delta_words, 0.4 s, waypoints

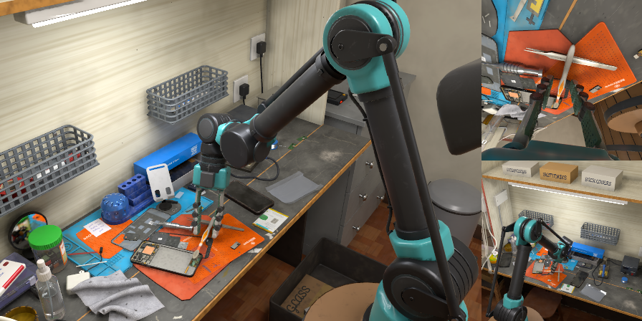R -69 763 884, -9 93 -37, 97 0 -24, 35. Camera 795, 1 53 85, 100 -2 0

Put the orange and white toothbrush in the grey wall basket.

R down 4 tipaway 0
